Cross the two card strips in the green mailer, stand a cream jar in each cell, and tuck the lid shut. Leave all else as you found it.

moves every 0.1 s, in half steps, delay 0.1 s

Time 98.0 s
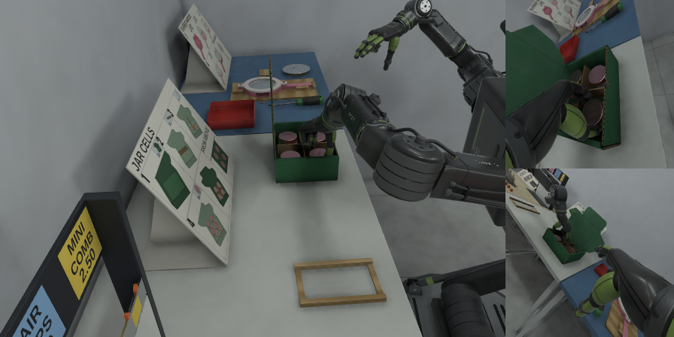C533 R588611555464591477423458453096t511488623i525633607m504630618r490541566l479539560e677628572 L536644481495600498550500413048t515486624i524422625m506424625r490457556l478458551e557592384

R457468463491508495500m500504499 L499498498t500503500i500497500m500497500
R439454451489510493500m500504499 L499494498m500497500
R430446443488512492500 L500478497
R426444442486512493500 L500462497m500497500r500500501l500500501e507478502
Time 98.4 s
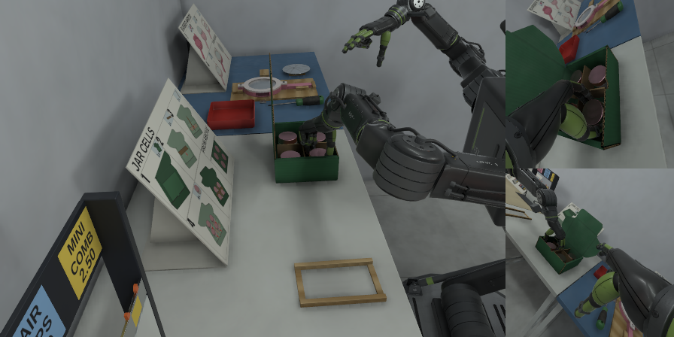C533 R578604547468591473418459461096t511488623i525637604m504636616r490541566l479539560e670621575 L536643481495600497550500413054t515488624i524419625m506421626r490457556l478458551e557592384

R426444439486512493500 L499442493502498499500e510470497
R428444440486514493500i500500501 L498432488505496496500t500499500r500500503l500501504e511472491
R428444440486514493500 L493434472509490492500r500501504
R426446439485512491500 L489446458515482487500l501502505
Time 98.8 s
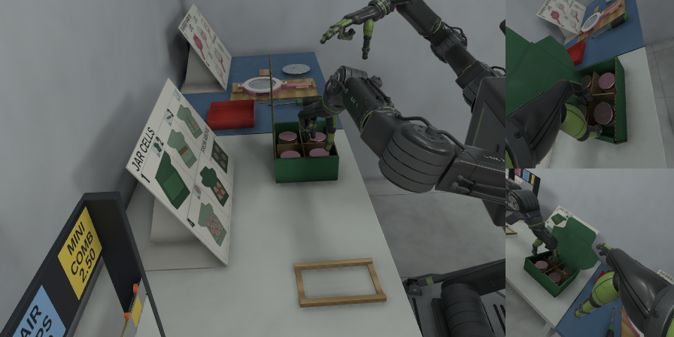C533 R562592534471590467412461473096t511488623i526637604m504637616r490541566l479539560e653608578 L535631479497600500552501414055t515489624i524419625m506418626r490457558l478459553e559587382

R425454434485510491500 L487460446519478482500r500503504l500500503
R425460434487510490500e427440477 L485468440520476481500r500502504l500500502
R423470434487510490500i500500499 L483470439522476482500r500501505l500500502
R422474430487508490500 L486470439522476482500
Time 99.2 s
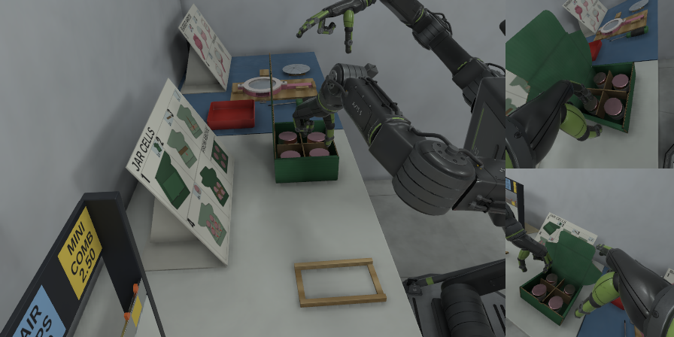C533 R545583520475588460407467484096t511488623i525637605m504637616r490541566l479539560e635594574 L532622468509599515566505425055t515488624i524419625m506418626r490460563l478460557e561587370

R422480430487506490500 L486472439520476481500l501501502
R422482430487506490500 L486470439520476481500
R422482430487506490500e428460448 L486470439520476481500e527508444
R422482427487506490500 L486470439522476482500l500500501
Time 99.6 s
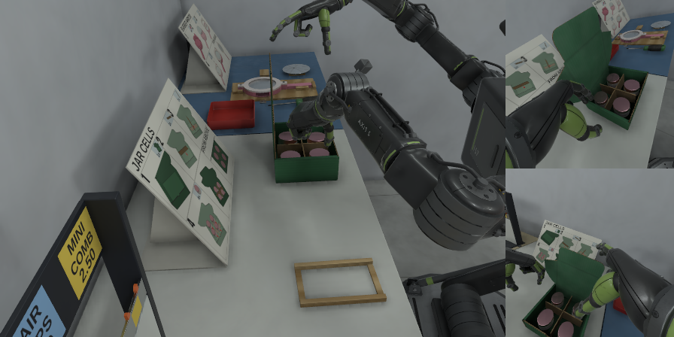C533 R527579505481586452404474492096t511488623i525637604m504637616r490541566l479539560e618585565 L529616456518593533580505440055t515488624i524419625m506418626r490460566l479461559e565591356

R423480429485506491500i500500501 L486472442522474482500
R427486433487506490500 L485476447520474481500
R442498449489506493500 L485484463520476481500
R458508465492504496500 L484490477522476482500
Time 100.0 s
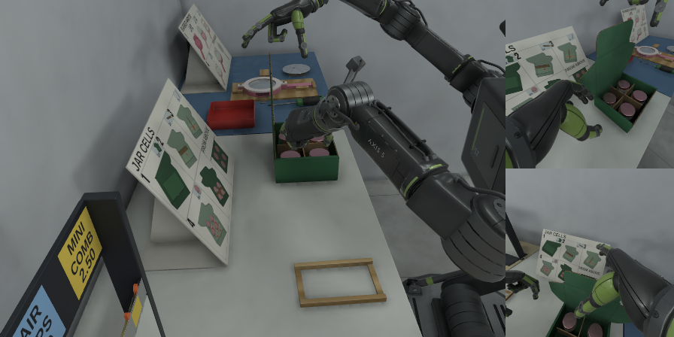C533 R510576489486582445402482498096t511488623i525637604m504637616r490541566l479539560e602578551 L525610444523583551590502457055t515488624i524419625m506418626r490460566l479461560e571593345

R477510485 L485496491522476482500
R493508495i500500499 L484498500520476481500
R501504502 L484500503519476482500
L484502503520476483500
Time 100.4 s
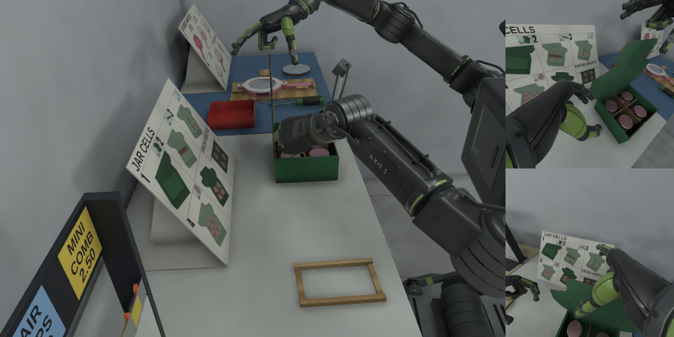C533 R506578486486581442402483499096t511488623i525636605m504637616r490541566l479539560e597578546 L521609443523570568596493474055t515488624i524419625m506418626r490460566l478461560e573596341

L486502501522474482500e506500492
L486502501522474482500
L486500501522476482500
Ri500500501 L486502501522476482500
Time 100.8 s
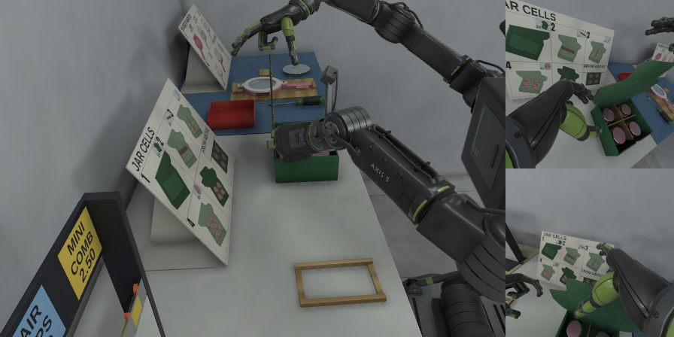C533 R506578486486581443402482500096t511488623i525637604m504637616r490541566l479539560e597579547 L517609444517555582598483491055t515488624i524419625m506418626r490460566l478461560e574597340

L487502503520476483500
L488500505517478483500
L490500503514482486500
L494500502511488491500
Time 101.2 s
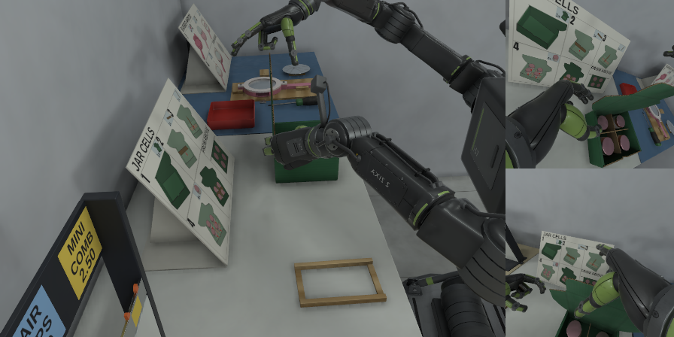C533 R506578486486581443402482500096t511488623i525637604m504637616r490541566l479539560e597579547 L514609445509541591595470504055t515488624i524419625m506418626r490460566l478461560e574598339

hold
Ri500500499
L503496500500500500500
hold
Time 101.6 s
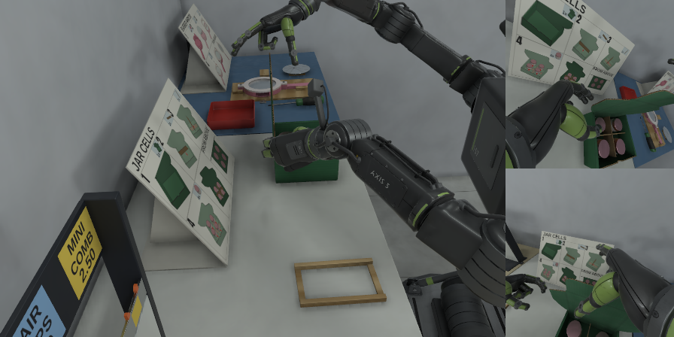C533 R506578486486581443402482500096t511488623i525637605m504637616r490541566l479539560e597579547 L513610445506538592594467507055t515488624i524419625m506418626r490460566l478461560e574599339

hold
hold
R504498502
R503498503 L503498503
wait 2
